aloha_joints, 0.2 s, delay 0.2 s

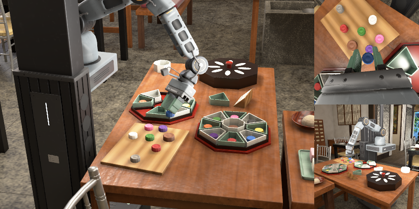R joints 90 58 91 -42 65 -28, -58 -417 100, -60 37 -70, 54 84 -1, 31. Torso joints 545. Base. Camera -1519 -919 834, 85 32 -42, 34 -94 -2
[1.579, 1.017, 1.590, -0.731, 1.140, -0.483, 0.33, 0.545, 0.000, 0.000, 0.000]

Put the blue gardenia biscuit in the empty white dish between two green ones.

[1.385, 1.053, 1.553, -0.528, 1.231, -0.364, 0.32, 0.545, 0.000, 0.000, -0.001]
